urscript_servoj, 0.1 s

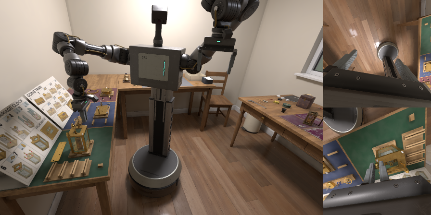R joints 109 31 -122 104 -66 10 -134, 526 -258 181, 0 0 -100, 92 40 0, 13. L joints -16 146 35 103 -80 53 134, 425 375 513, 0 0 -100, 0 -100 0, 110. Torso joints 776. Base. Camera 1091 357 647, -85 -25 -46, -31 95 5
servoj([1.8981, 0.5484, -2.1209, 1.8084, -1.1440, 0.1803, -2.3314]) # right
rq_move(224) # right
servoj([-0.2750, 2.5561, 0.6106, 1.7999, -1.3997, 0.9272, 2.3447]) # left
rq_move(0) # left
set_torso([0.776])
set_base([0.000, 0.000, 0.0000])

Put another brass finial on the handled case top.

servoj([1.8935, 0.5443, -2.1307, 1.7969, -1.1335, 0.1890, -2.4258]) # right
rq_move(233) # right
set_base([0.000, 0.000, -0.0002])
